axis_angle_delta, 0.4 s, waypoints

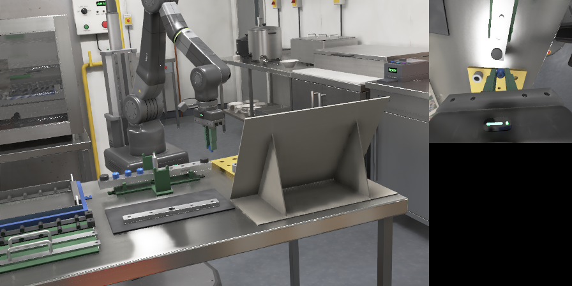R 479 61 96, 0 1 -100, -100 -5 0, 18. Base. Camera 1858 -686 524, -85 47 -26, 50 86 -8

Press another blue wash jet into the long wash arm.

position: -1.1 -11.4 0.7; rotation: -0.04 0.01 -1.00 13.5; gripper: 0.0
base: 0.0 0.0 0.0
